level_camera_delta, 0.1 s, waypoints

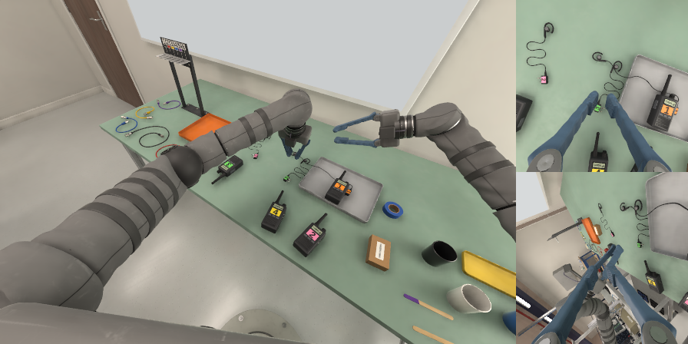R 265 393 522, -83 42 37, 24 86 -44, 19. L 138 510 558, 15 95 29, 89 0 -45, 16. Camera 625, 0 74 67, 100 0 0

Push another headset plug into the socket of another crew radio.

R480476522492491499500 L398527592505482497500
